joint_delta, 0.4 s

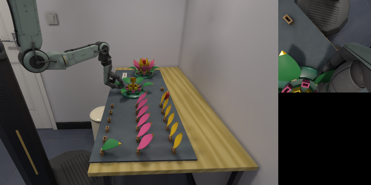R joints -5 -13 109 -4 -83 -147, 449 -26 67, 70 -32 -64, -55 34 -77, 0, tips 19 45 149, 31 63 150, 8 62 150, -13 52 68. Torso joints 760. Base. Camera -52 -815 509, 56 68 -47, 77 -64 0

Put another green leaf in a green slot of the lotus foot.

R500500500500500500508t500494500i500506499m500506500r500499501 B500500500
